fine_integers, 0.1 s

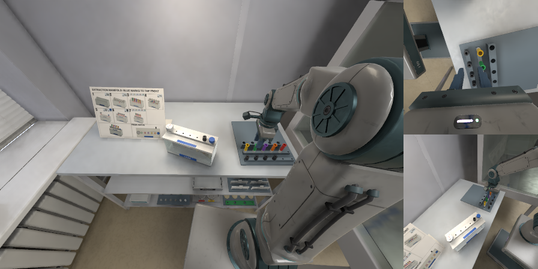R 436 -23 156, 0 0 -100, 100 5 0, 32. Base. Camera 1 164 641, 67 12 -74, 17 -98 0
43628,-2322,15576,21657,22740,24,3225,0,0,0

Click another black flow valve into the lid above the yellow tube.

44176,-8819,13869,20851,23483,23,3093,-9,1,2
